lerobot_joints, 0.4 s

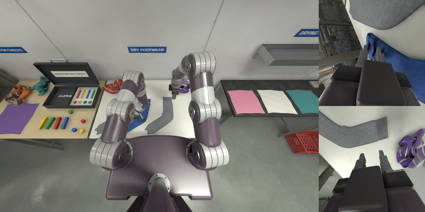R joints -10 58 -14 103 0 33 -78, 504 -113 999, 0 0 -100, 100 -4 0, 42. L joints -12 74 0 105 138 -51 -90, 309 253 896, -45 62 -64, 38 -52 -77, 25. Torso joints 832. Base. Head 0 60. Camera 11 1 1691, 50 0 -87, 0 -100 0
{"right_j1.pos": -9.6, "right_j2.pos": 57.9, "right_j3.pos": -14.4, "right_j4.pos": 103.1, "right_j5.pos": 0.3, "right_j6.pos": 33.0, "right_j7.pos": -78.5, "right_grip.pos": 45, "left_j1.pos": -12.2, "left_j2.pos": 73.7, "left_j3.pos": 0.0, "left_j4.pos": 105.1, "left_j5.pos": 138.4, "left_j6.pos": -50.8, "left_j7.pos": -90.2, "left_grip.pos": 27, "t1.pos": 831.9, "forward.pos": 0.0, "left.pos": 0.0, "turn_left.pos": 0.0, "pan.pos": 0.0, "tilt.pos": 60.0}

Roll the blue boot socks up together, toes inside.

{"right_j1.pos": -9.6, "right_j2.pos": 57.8, "right_j3.pos": -14.4, "right_j4.pos": 103.1, "right_j5.pos": 0.3, "right_j6.pos": 33.0, "right_j7.pos": -78.5, "right_grip.pos": 45, "left_j1.pos": -9.0, "left_j2.pos": 62.3, "left_j3.pos": 1.5, "left_j4.pos": 115.8, "left_j5.pos": 135.0, "left_j6.pos": -36.5, "left_j7.pos": -90.0, "left_grip.pos": 39, "t1.pos": 831.9, "forward.pos": 0.0, "left.pos": 0.0, "turn_left.pos": 0.0, "pan.pos": 0.0, "tilt.pos": 60.0}
